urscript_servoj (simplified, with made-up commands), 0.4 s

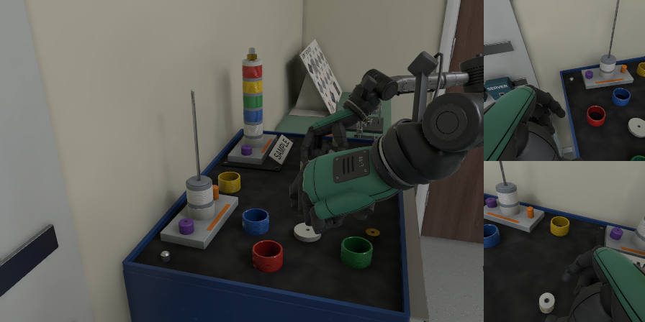R joints 34 62 -42 119 -127 51 -118, 480 -151 51, 2 50 -87, 100 -5 0, 33, tips 15 13 125, 15 79 125, 6 44 74, -10 40 66, -21 39 60. L joints 68 94 -63 130 82 -46 59, 430 245 172, 6 -49 -87, -99 -13 0, 40, tips 15 -9 125, 15 -85 125, 6 -43 74, -10 -40 66, -21 -39 60. Torso joints 351. Base. Camera 399 733 461, 26 -87 -41, -96 -28 -3
right: servoj([0.5909, 1.0746, -0.7366, 2.0740, -2.2200, 0.8956, -2.0605])
right: rq_move(166)
right: set_thumb([0.015, 0.013, 0.125])
right: set_index([0.015, 0.079, 0.125])
right: set_middle([0.006, 0.044, 0.074])
right: set_ring([-0.010, 0.040, 0.066])
right: set_little([-0.021, 0.039, 0.060])
left: servoj([1.1806, 1.6328, -1.0914, 2.2715, 1.4375, -0.8104, 1.0250])
left: rq_move(149)
left: set_thumb([0.015, -0.009, 0.125])
left: set_index([0.015, -0.085, 0.125])
left: set_middle([0.006, -0.043, 0.074])
left: set_ring([-0.010, -0.040, 0.066])
left: set_little([-0.021, -0.039, 0.060])
set_torso([0.351])
set_base([0.000, 0.000, 0.0000])

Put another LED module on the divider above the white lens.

right: servoj([0.5546, 1.0019, -0.7716, 2.0485, -2.3325, 0.8806, -2.0259])
right: rq_move(191)
right: set_thumb([0.015, 0.019, 0.125])
right: set_index([0.015, 0.071, 0.125])
right: set_middle([0.006, 0.044, 0.073])
left: servoj([1.1812, 1.6332, -1.0907, 2.2731, 1.4371, -0.8113, 1.0265])
left: rq_move(150)
left: set_thumb([0.016, -0.009, 0.124])
left: set_index([0.015, -0.084, 0.125])
